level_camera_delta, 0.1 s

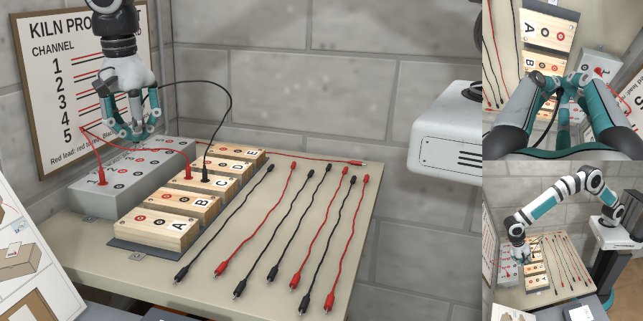R -201 278 820, 6 100 5, -46 -2 89, 5, tips 0 -10 144, 9 -4 142, 5 7 144, -5 12 145, -11 -8 145. Base. Camera 468, 0 38 93, 100 0 0

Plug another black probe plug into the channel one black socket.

R474501520502467499495t500511493i489504492m488488489r508482488l519509486 B500500500
